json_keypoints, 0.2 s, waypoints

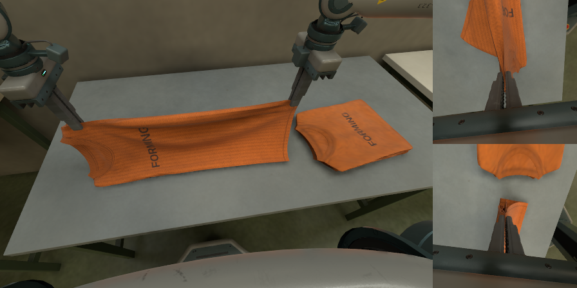R 511 -295 1012, 0 0 -100, -100 -2 0, 4. L 505 315 1012, -1 0 -100, -100 -2 1, 5. Base. Head -8 55. Camera 126 -10 1393, 56 -8 -82, -14 -99 0
{"right": {"points": [511.3, -295.2, 1131.8, 522.7, -295.3, 1011.7, 499.0, -295.7, 1011.8]}, "left": {"points": [505.9, 315.1, 1131.7, 492.3, 315.3, 1011.9, 517.1, 315.7, 1011.6]}, "base": [0.0, 0.0, 0.000], "head": [-0.139, 0.962]}

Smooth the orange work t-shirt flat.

{"right": {"points": [532.1, -295.0, 1112.2, 543.7, -295.1, 992.2, 521.0, -295.5, 992.2]}, "left": {"points": [526.1, 315.4, 1112.1, 514.3, 315.7, 992.2, 536.6, 316.1, 992.1]}, "base": [0.0, 0.1, 0.000]}
